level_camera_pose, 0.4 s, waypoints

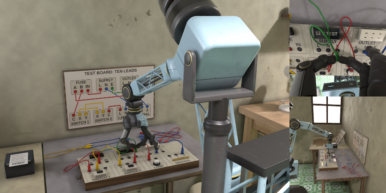R -43 609 1252, 3 100 -2, 93 -2 35, 4, tips 0 -16 159, 30 93 177, 0 12 161, -30 94 177. Camera 1519, 0 27 96, 100 0 0
R489652563503600498593498535004t500500500i500500500m500500500r500500500

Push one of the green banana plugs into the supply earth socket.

R490653563503600498593498536000t500508495i500501499m500487492r500499500
